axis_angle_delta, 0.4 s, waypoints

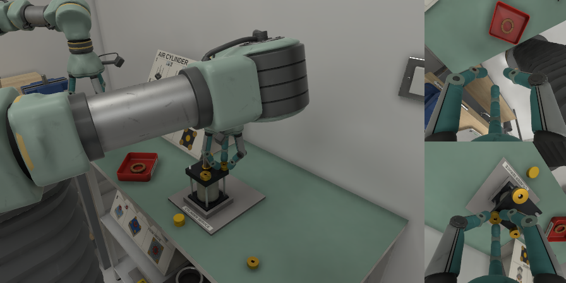R 539 -131 139, 0 0 -100, -16 99 0, 20, tips 0 -18 147, 17 7 147, -15 10 147. L 410 259 219, -1 0 -100, 0 -100 0, 34, tips 0 25 146, 21 -13 147, -22 -13 147. Base. Camera 81 -571 566, 60 63 -50, 71 -70 -3

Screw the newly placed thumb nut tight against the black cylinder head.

right position: 0.0 -0.1 0.2; rotation: -0.10 0.11 -0.99 0.5; gripper: 2.8; thumb: 0.0 -0.6 -0.1; index: 0.2 0.7 -0.1; middle: -0.5 0.0 -0.1
left position: 0.0 0.0 0.0; thumb: 0.0 0.0 0.1; index: 0.0 0.0 0.0; middle: 0.0 0.0 0.0
base: 0.0 0.0 0.0
